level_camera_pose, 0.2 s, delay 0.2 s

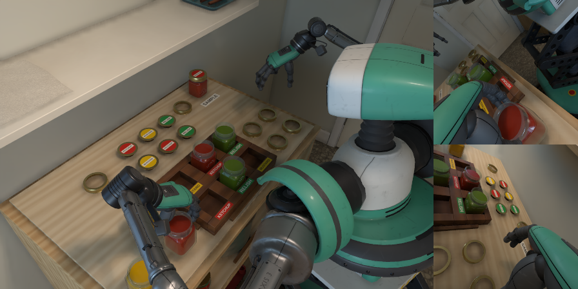R 225 624 959, -1 100 -1, -99 -1 -16, 89, tips 15 -6 125, 24 99 126, 6 99 126, -10 40 66, -22 39 59. L -61 681 442, 0 100 0, -78 0 -62, 57, tips 15 -10 124, 24 -82 126, 6 -82 126, -10 -41 57, -22 -41 51. Base. Camera 812, 3 69 72, 100 -4 0
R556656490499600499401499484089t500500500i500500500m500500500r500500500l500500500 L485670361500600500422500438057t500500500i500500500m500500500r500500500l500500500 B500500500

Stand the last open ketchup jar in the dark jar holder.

L495662380511599502421510439042t500479498i499509499m500511498r499498499
